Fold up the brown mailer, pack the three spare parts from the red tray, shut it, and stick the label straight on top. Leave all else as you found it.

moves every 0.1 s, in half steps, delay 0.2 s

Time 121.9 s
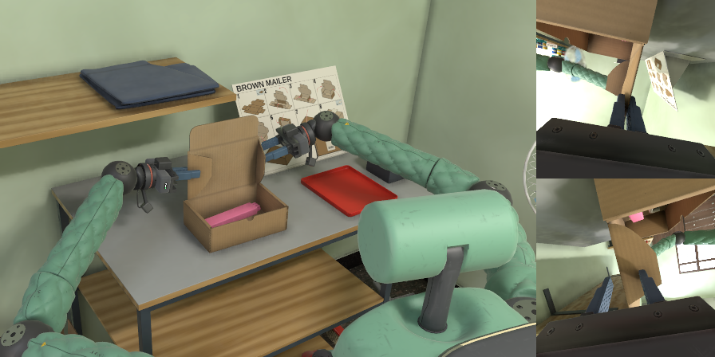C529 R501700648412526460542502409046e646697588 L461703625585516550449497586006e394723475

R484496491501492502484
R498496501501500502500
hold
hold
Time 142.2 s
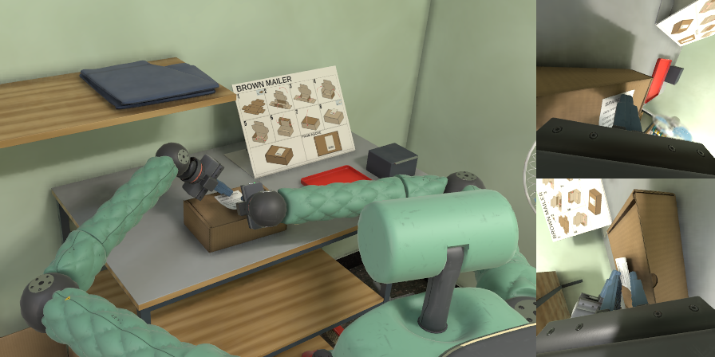C529 R493717611476545586524588460016e630692590 L482721631566564539555423533000e402707492

R528504452492472512497
R518524466493480509488
R506556485496490505500e522536494
R495568505499498502495
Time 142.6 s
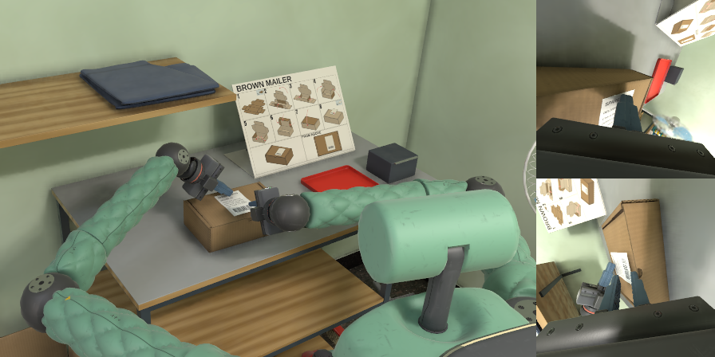C529 R499717601459547579524588460016e643695588 L482721631566564539555423533000e402707492

R489554516
R492532514 L505502489
R496512505 L516502473e497502495
R500498500 L523504461e492500490
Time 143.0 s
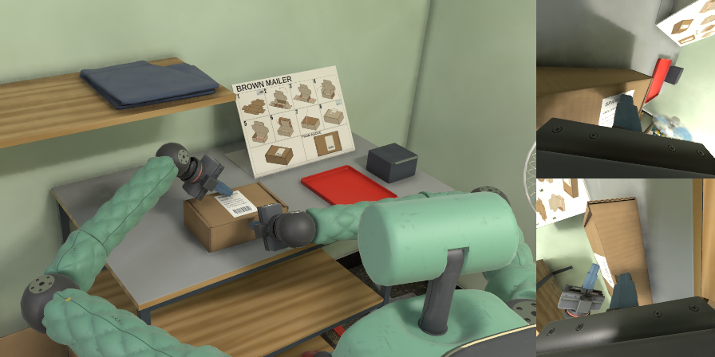C529 R499729601455547576524588460000e645702588 L482721631566564539555423533000e402707493

L527504456
L527504456
L529504456
L529504456
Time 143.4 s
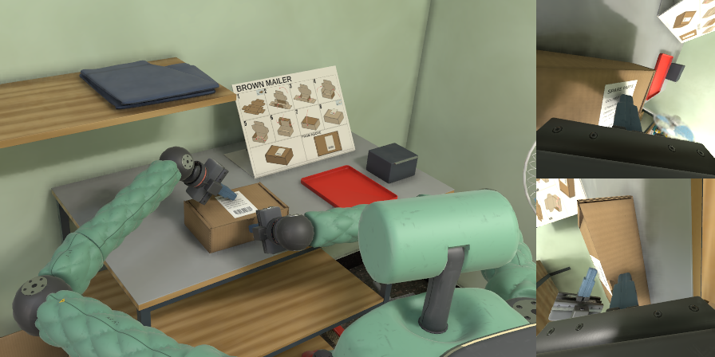C529 R498731602455547576524588460000e645703587 L485721626566564540555423533000e399706489

L529504456
L529504454
L529504456498502499500e494506490
L522504465e497504495
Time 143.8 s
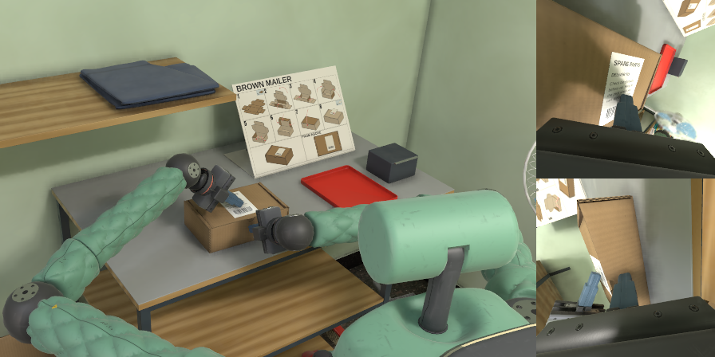C529 R498731602455547576524588460000e645703587 L491722616565564540555423533000e396707484

L514504481
hold
L505502495
hold
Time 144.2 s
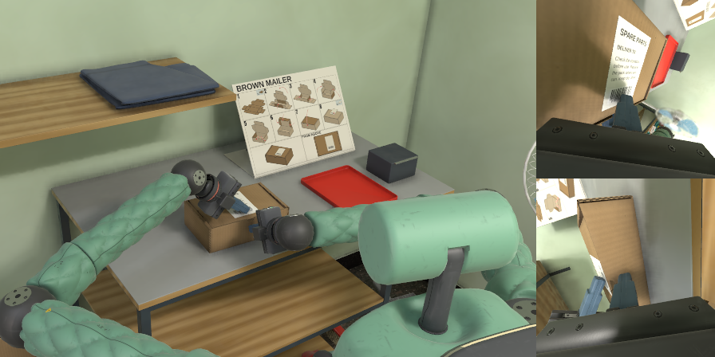C529 R498731602455547576524588459000e645703587 L494722610566564541555423532000e394707481

L500482494498502501511
L489448489
R514486487500498500512 L470420475500500500528
R538466461 L452418456500500500500e477474464
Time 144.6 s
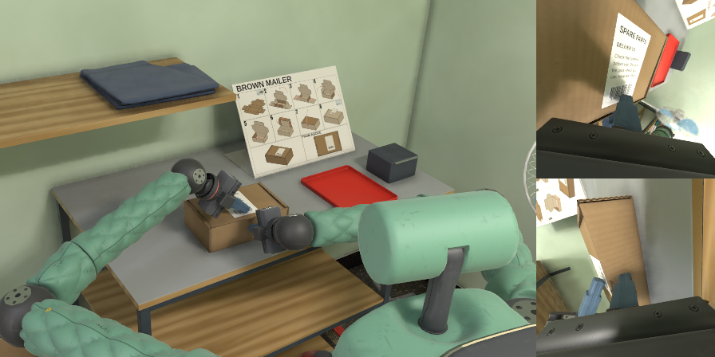C529 R498731602455547576524588460000e645703587 L494721610566564540555423533000e394706481

R560450456500496500524 L439426442500500500516e470476450
R574448479500490500500 L436430439e469476446
R582454504500488500512 L438434439498502499516
R587452516500488500500 L438434439
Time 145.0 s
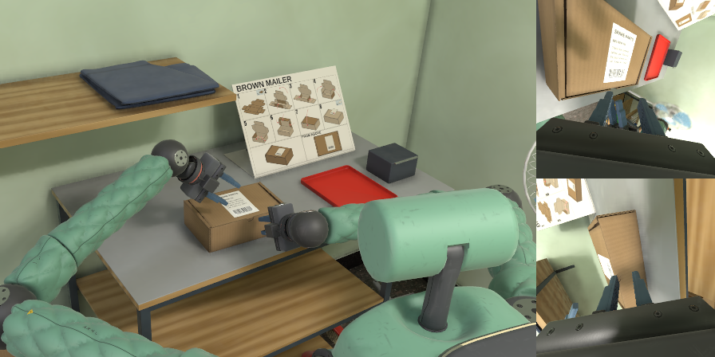C529 R507723596453547575525588460024e652699586 L483704600566564540555423533044e388699473

R589450516500486500512 L451446451
R586452511500486500500e611472450 L480474476500500500500
R586450513500486500512e604470446 L497494495
R585452515500486500500e601476441 L502500501e504506509
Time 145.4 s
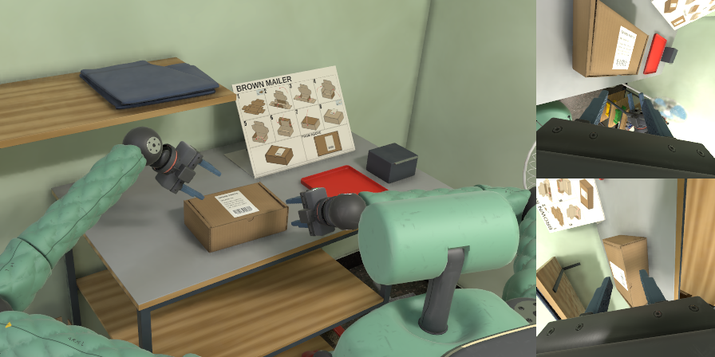C529 R523715598447547571528588463048e676694578 L471692589566564539555423533060e382695460

R568462510500490500500 Le505502512
R534480503
hold
hold
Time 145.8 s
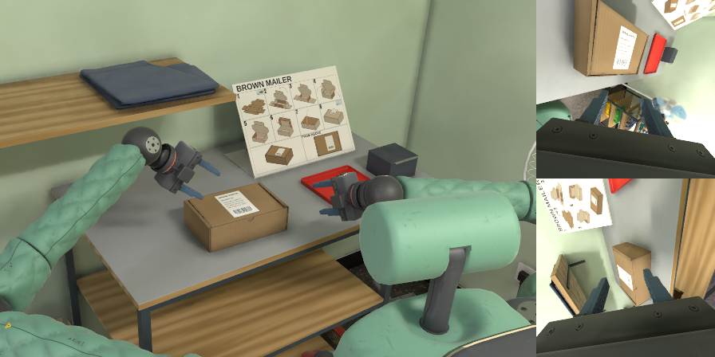C529 R540706601441547566532588466060e698688566 L471692589566564539555423533060e382695459

hold
hold
hold
hold
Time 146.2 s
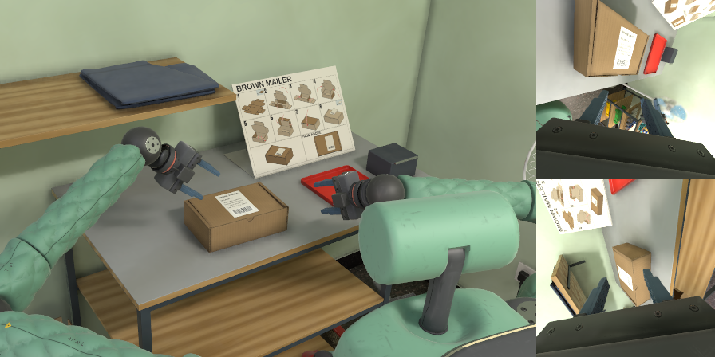C529 R541705601441547565532588465060e699688565 L471692589566564539555423533060e382695459

hold
hold
hold
hold
